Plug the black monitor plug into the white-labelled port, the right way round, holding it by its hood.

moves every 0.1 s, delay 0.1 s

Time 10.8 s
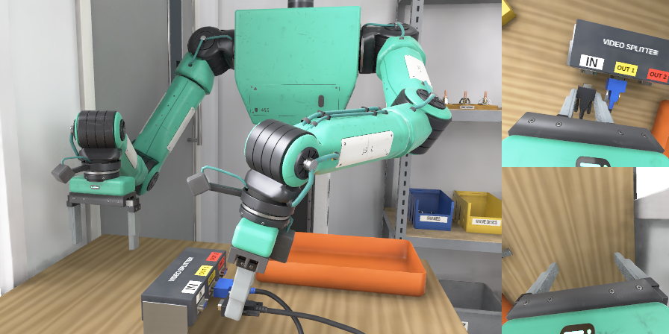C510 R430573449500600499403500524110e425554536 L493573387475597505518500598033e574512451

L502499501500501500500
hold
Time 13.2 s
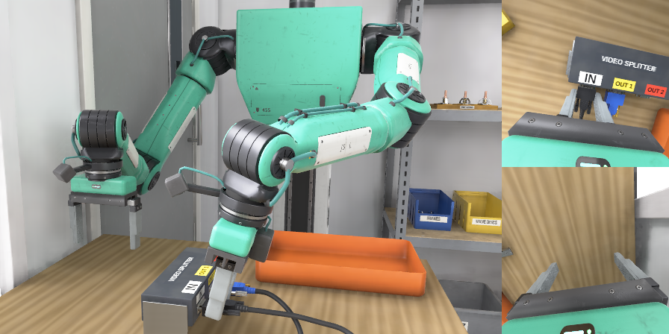C510 R431573449500600499403500525110e425554536 L487573388476597505518499598033e565510452

L502498500
hold
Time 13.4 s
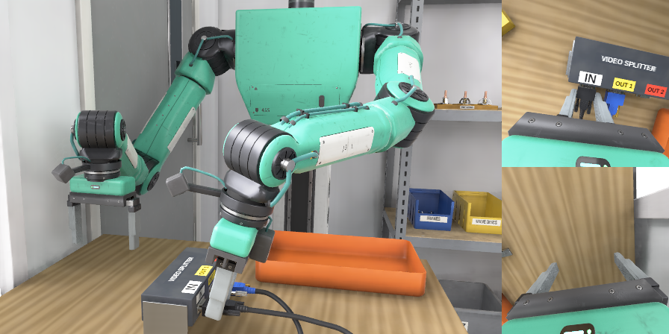C510 R430573449500600499403500525110e425554536 L487573388475597505518499598033e567510451

L502498500
hold
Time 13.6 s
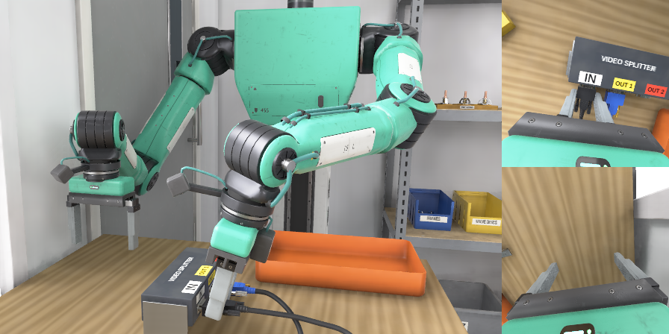C510 R430573449500600499403500525110e425554536 L487573388475597505518500598033e567510451

L503498500
hold
